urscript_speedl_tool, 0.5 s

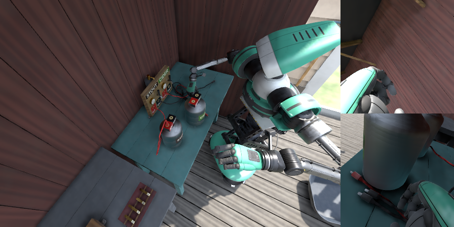R 93 1074 922, 28 94 -17, -55 1 -84, 14, tips 17 26 106, 18 67 108, 7 43 74, -10 40 66, -21 39 59. L 90 559 204, -82 57 7, 56 82 -6, 14, tips 17 -27 106, 17 -68 107, 7 -44 74, -10 -40 66, -22 -39 59. Base. Camera 1898, -9 81 58, 99 11 0

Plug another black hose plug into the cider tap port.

speedl(in_tool([0.005, 0.000, 0.027, -0.04, 0.01, 0.08]), a=5) # right
rq_move(158) # right
set_thumb([-0.006, -0.034, 0.018]) # right
set_index([-0.004, 0.032, 0.016]) # right
set_middle([0.000, 0.000, 0.000]) # right
set_ring([0.000, 0.000, 0.000]) # right
set_little([0.000, 0.000, 0.000]) # right
speedl(in_tool([0.000, 0.000, 0.000, 0.00, 0.00, 0.00]), a=5) # left
rq_move(218) # left
set_thumb([0.000, 0.000, 0.000]) # left
set_index([0.000, 0.000, 0.000]) # left
set_middle([0.000, 0.000, 0.000]) # left
set_ring([0.000, 0.000, 0.000]) # left
set_little([0.000, 0.000, 0.000]) # left
set_base([0.000, 0.000, 0.000])
